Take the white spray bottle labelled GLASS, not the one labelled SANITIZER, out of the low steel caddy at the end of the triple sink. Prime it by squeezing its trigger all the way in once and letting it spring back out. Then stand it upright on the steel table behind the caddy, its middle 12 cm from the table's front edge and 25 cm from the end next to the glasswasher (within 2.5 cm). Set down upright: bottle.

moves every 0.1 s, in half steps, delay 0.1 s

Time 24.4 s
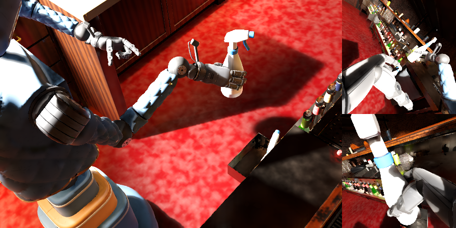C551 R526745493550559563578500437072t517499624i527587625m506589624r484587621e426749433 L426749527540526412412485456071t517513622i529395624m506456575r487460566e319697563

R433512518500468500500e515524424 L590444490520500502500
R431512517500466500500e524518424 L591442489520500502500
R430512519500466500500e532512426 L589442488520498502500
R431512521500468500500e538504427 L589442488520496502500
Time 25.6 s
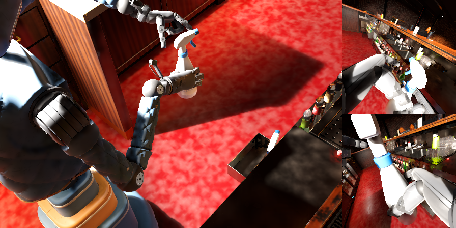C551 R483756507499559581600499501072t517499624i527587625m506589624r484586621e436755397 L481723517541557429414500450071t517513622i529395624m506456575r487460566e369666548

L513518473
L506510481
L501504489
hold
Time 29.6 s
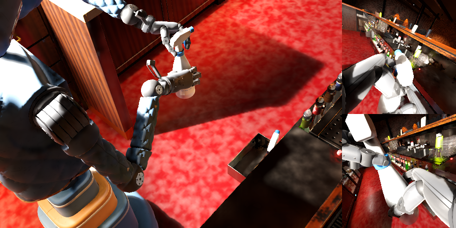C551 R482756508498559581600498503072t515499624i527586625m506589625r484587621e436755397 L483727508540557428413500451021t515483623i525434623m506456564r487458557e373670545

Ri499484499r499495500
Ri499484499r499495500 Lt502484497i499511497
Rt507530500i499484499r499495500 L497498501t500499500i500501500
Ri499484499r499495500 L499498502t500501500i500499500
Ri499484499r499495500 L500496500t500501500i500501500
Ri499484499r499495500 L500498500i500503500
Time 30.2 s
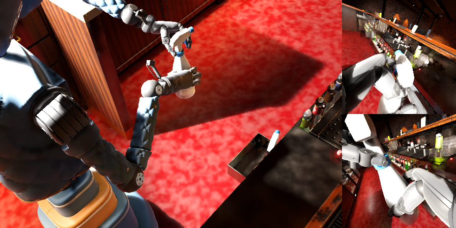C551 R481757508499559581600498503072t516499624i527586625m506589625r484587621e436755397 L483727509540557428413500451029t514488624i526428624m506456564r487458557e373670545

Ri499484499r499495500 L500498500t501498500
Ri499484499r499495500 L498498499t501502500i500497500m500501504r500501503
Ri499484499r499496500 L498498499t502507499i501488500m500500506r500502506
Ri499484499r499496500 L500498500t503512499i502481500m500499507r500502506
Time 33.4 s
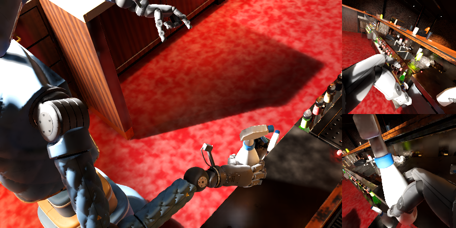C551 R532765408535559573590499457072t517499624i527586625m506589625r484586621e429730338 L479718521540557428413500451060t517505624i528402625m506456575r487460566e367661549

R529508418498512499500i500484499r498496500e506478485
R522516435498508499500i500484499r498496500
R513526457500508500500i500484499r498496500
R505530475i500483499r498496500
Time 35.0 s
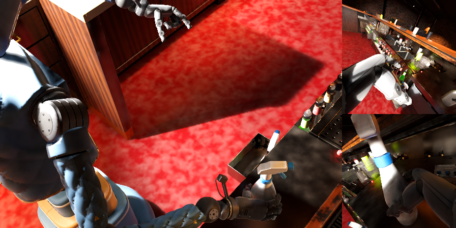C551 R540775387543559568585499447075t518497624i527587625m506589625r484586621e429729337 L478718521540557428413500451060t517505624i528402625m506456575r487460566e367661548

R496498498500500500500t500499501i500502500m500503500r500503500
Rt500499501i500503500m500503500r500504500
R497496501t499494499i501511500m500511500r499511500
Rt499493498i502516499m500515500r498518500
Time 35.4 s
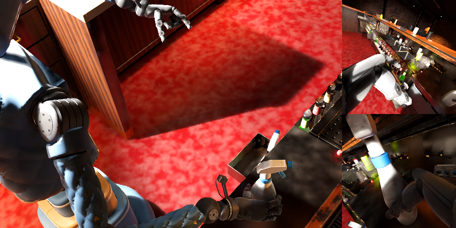C551 R540775386543559568585499447082t519493624i528591625m506593625r484590621e429729337 L478718521540557428413500451060t517505624i528402625m506456575r487460566e367661548

Rt498493497
Rt499497499m500506499
hold
hold
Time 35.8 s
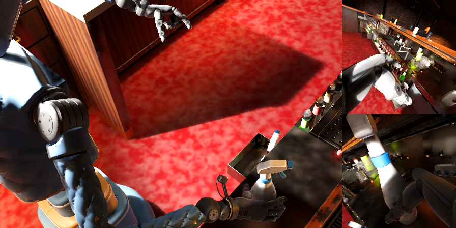C551 R540775386543559568585499447096t517487622i529606624m506606625r482607621e429729337 L479718521540557428413500451060t517505624i528402625m506456575r487460566e367661548

hold
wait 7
R494494494
R488490484
R480480471
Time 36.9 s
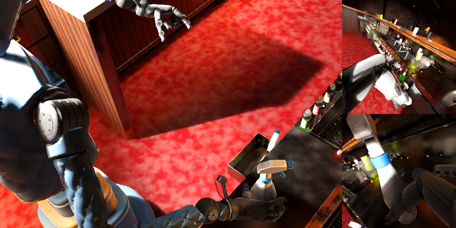C551 R539775385543559568585499447096t517487622i529605624m506607625r482607621e428728336 L479718521540557428413500451060t517505624i528402625m506456575r487460566e367661548

R465468451
R453458435500504500500
R448454425500510500500
R449452424500516500500
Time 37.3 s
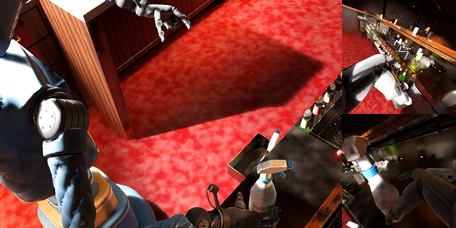C551 R532768374545559567584499445096t517487622i529605624m506607625r482607621e421722330 L478718521540557428413500451060t517505624i528402625m506456575r487460566e367661548

R450456429500518500500e435474480
R461466446501514498500e449480488
R481482473
R495494493500502500500
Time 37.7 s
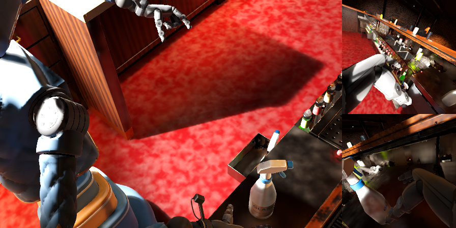C551 R523760360552559562577499436096t517487622i529605624m506607624r482607621e407716325 L478718521540557428413500451060t517505624i528402625m506456575r487460566e367661548

R500498500
hold
hold
hold
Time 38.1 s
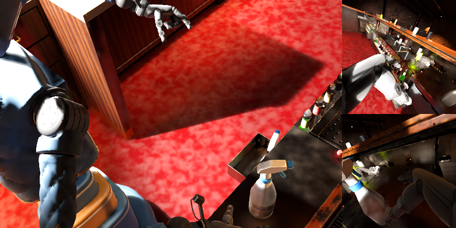C551 R524760360552559562577499436096t517487622i529605624m506607624r482607621e407716325 L479718521540557428413500451060t517505624i528402625m506456575r487460566e367661548

hold
hold
hold
hold
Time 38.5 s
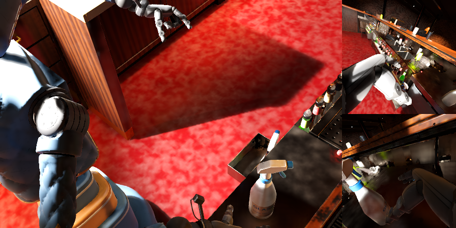C551 R524760360552559562577499436096t517487622i529605624m506607624r482607621e407716325 L479718521540557428413500451060t517505624i528402625m506456575r487460566e367661548

hold
hold
hold
hold
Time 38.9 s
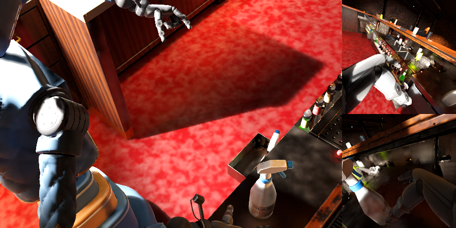C551 R524760360552559562577499436096t517487622i529605624m506607624r482607621e407716325 L479718521540557428413500451060t517505624i528402625m506456575r487460566e367661548

done
